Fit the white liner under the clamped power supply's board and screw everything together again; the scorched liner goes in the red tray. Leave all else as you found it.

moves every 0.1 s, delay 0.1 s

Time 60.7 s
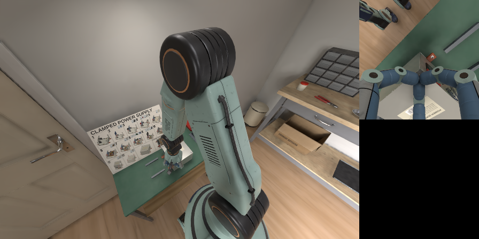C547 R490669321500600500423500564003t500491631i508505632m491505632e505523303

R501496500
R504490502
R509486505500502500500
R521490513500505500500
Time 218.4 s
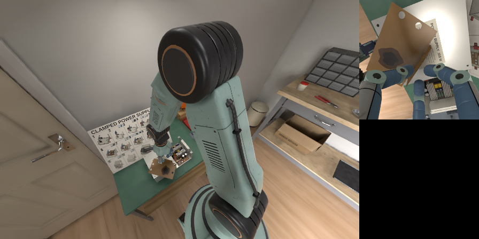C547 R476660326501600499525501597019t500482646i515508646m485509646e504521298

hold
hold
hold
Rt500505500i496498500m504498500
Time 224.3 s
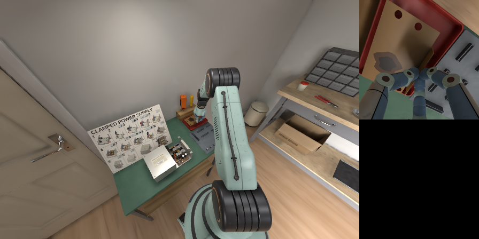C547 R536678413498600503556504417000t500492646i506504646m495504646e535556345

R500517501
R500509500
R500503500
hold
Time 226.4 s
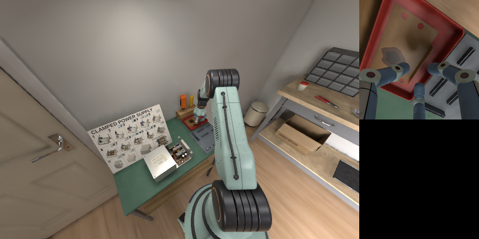C547 R536676414497600505558505419043t500469647i525515647m475515646e535558346

R496476504500471499500
R496476504500470499500
R496476503500470499500
R496475503500469499500
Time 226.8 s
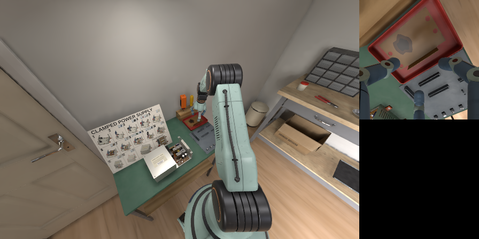C547 R534665415498600504587504452068t500458647i536521647m464521646e534552343

R495475504500470499500
R495476504500470499500
R496476504500470499500
R496476504500469499500
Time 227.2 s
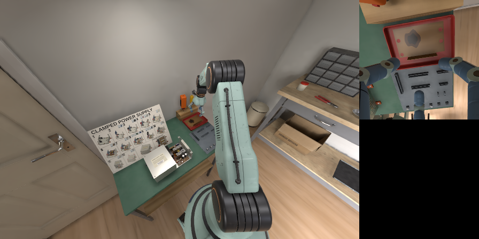C547 R532654417498600503600502496068t500458647i536521647m464521646e533548340

R495476503500470499500
R495475504500469499500
R495477504499469499500
R494478505499470499500
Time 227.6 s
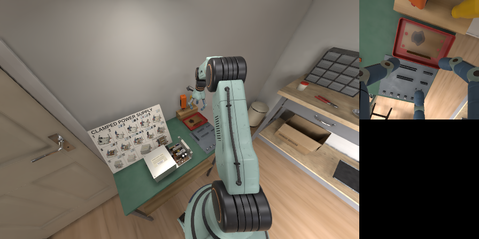C547 R530643418499600503591500542068t500458647i536521647m464521646e532545338

R493480506500470500500
R492482507500469500500
R490484508500469499500
R489486509500470499500
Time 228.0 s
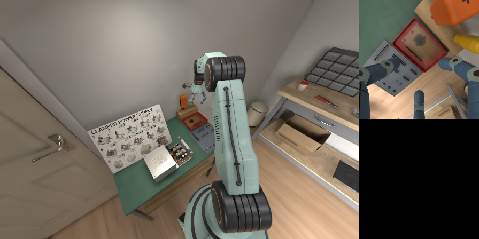C547 R527635421499600502562500579068t500458647i536521647m464521646e531545338

R488488509499470500500
R487490510499470500500
R486492512500470500500
R484494513500469500500
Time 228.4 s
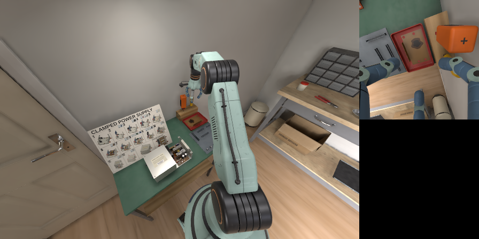C547 R521629425499600500521500598068t500458647i536521647m464521646e529548340

R483496513500470500500
R482498514500470499500
R481499515500470499500
R481500515500471500500
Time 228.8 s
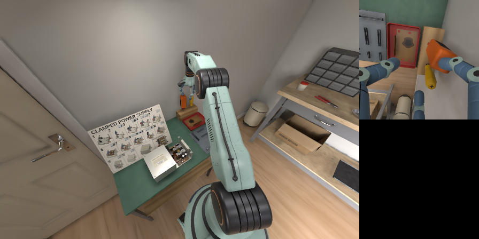C547 R514628431500600500474500597068t500458647i536521647m464521646e525557345

R484501513500475501500
R487501510500481500500
R492500506500489500500
hold
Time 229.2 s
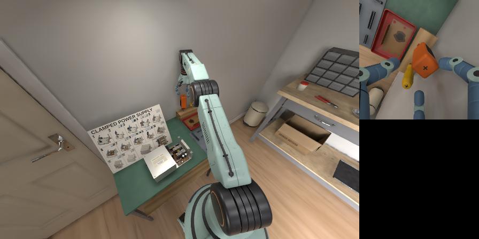C547 R507628436500600500443500582068t500458647i536521647m464521646e522571351

R500500500
hold
hold
R499507499499506499500t500505500i496497500m504498500
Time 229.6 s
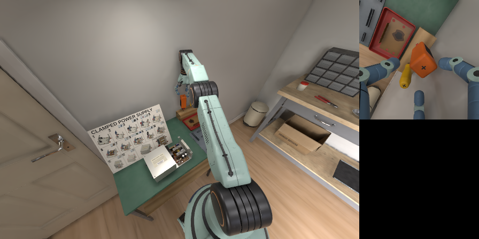C547 R507628437500600500442499582068t500458647i536521647m464521646e522573351

R498516498499511499500
R498523498498513499500t500505500i496497500m504498500
R498527498498512499500t500506500i496498500m504497500
R498534498499508499500t500506500i496498500m504497500
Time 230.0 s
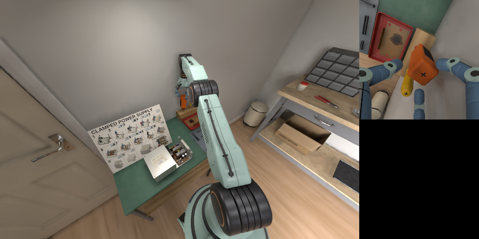C547 R507634437500600501455499589059t500464647i533518647m467519646e521571351

R499540499t500506500i496498500m504497500
R500540499t500506500i495498500m504498500
R500536499t500506500m500501500
R499527499t500506500i496498500m499501500
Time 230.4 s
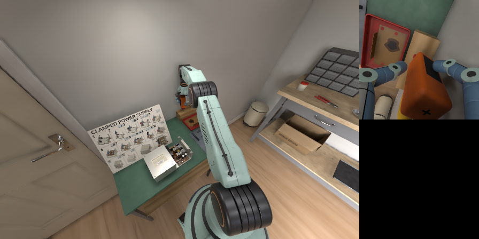C547 R506650436500600501459499591046t500471647i528516647m471516646e521573351

R499518500t500506500i496498500m499501500
R500510500499500500500t500505500i499500500
Rt500505500i501501500
Rt500505500i501501500
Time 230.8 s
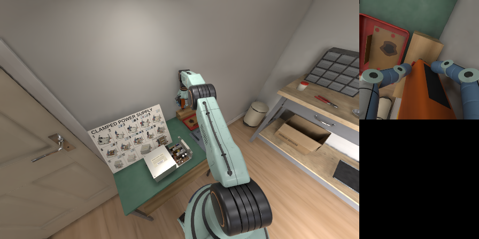C547 R506657436499600501459499591042t500478647i526515647m469517647e521576352

Rt500505497i492495497m507496498
Rt500517491i477487489m523487491
R500501500t500526484i465480478m536480480
Rt500528482i463479474m538479476
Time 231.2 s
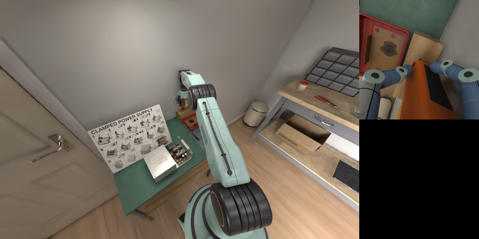C547 R506657436500600500459500591036t500482646i524513646m471515646e521577352

Ri463480475m537480477
Rt500527483i463481475
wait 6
R500490500
R500479500
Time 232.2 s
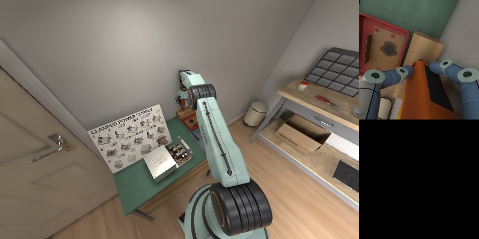C547 R506657436500600500459500591035t500483645i524512645m472515645e521577352

R500465500
R502456498
R511455490
R523463478499499499500t500526484i463482475
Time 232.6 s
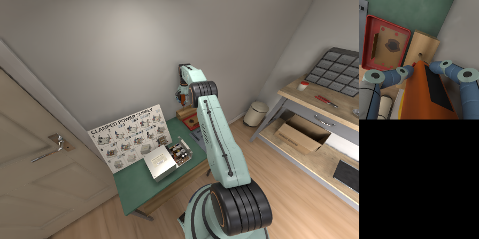C547 R507645436499600500459500591035t500483645i524513645m472515645e521571350

R536479465499498499500t500523487i465484479m534482481
R545496456499497500500t500526485i463482475m537480477
R548505453500497500500
R548506454500497500500
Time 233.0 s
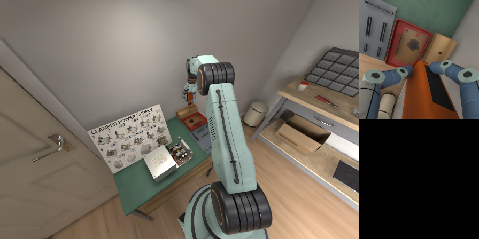C547 R521636422500600500456500590035t500483645i524513646m472515646e528548340

R547506454499497500500i463481475
R548507453
R547507454499498499500
R548507453499497499500
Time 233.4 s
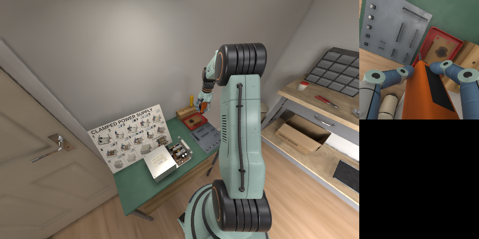C547 R542640401499600500453500588034t500483645i523513646m472515646e537533327

R547507454500497500500
R548507454500497500500
R548507454499497499500
R548508454499497499500
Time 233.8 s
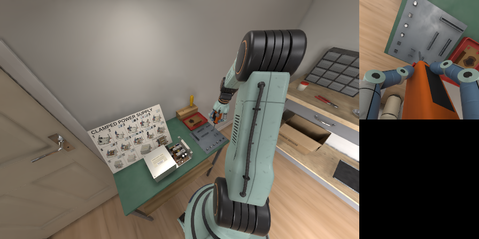C547 R563644381499600500449499586034t500483645i523513646m472515646e545525317

R548510455499497500500
R545515457500497500500
R533532468
R521550480499499499500
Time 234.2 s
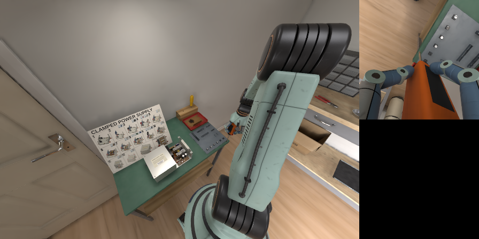C547 R583649361499600500445499583034t500483645i523513646m472515646e554522310

R510561493
R502562499t500525485i462482475m538481476
R498552502
R497540504
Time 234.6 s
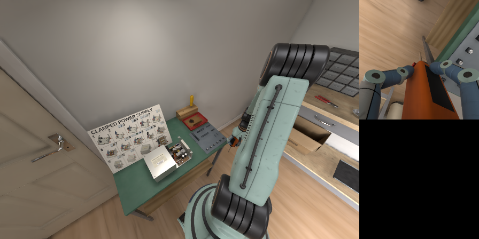C547 R589674355500600499444501583034t500483645i523514646m472515646e565534323

R496524507
R494510509
R493502509
R494500508
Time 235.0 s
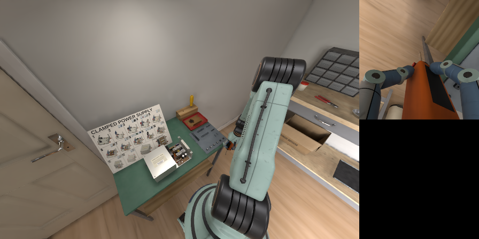C547 R587686358500600499444501583034t500483645i523514646m472515646e567543331

hold
R499500502
hold
hold
